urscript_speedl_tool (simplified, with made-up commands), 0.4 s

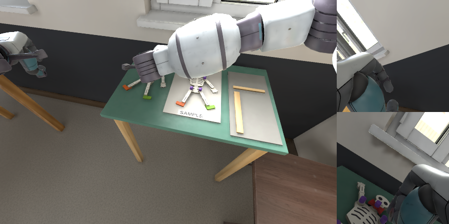R -25 422 575, 12 90 43, 26 -44 86, 0, tips 30 55 100, 26 60 154, 8 54 93. L -452 305 425, -21 91 37, 43 42 -80, 8, tips 25 -38 133, 26 -79 136, 9 -54 93. Base. Camera 474, 0 81 59, 100 0 0

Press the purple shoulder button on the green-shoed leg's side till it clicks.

right: speedl(in_tool([0.003, -0.017, -0.032, 0.00, 0.00, 0.00]), a=5)
right: rq_move(255)
right: set_thumb([0.000, 0.000, 0.000])
right: set_index([0.000, 0.000, 0.000])
right: set_middle([0.000, 0.000, 0.000])
left: speedl(in_tool([0.000, 0.000, 0.000, 0.00, 0.00, 0.00]), a=5)
left: rq_move(236)
left: set_thumb([0.000, 0.000, 0.000])
left: set_index([0.000, 0.000, 0.000])
left: set_middle([0.000, 0.000, 0.000])
set_base([0.000, 0.000, 0.000])
